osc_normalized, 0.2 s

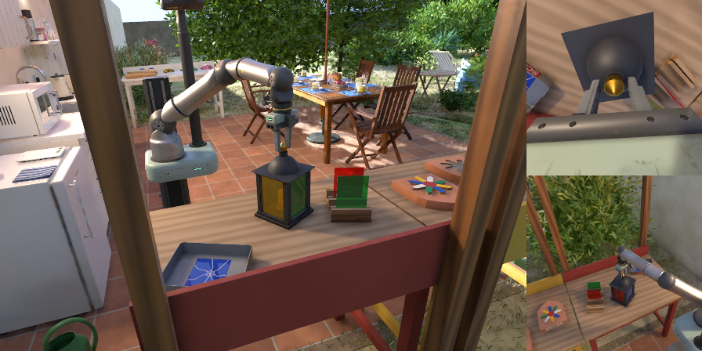R 546 375 269, 0 0 -100, -43 90 0, 40. Camera 1560 -10 649, -87 27 -41, 31 95 -4

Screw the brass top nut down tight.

[0.000, 0.000, 0.000, 0.000, 0.000, 0.471, 0.27]
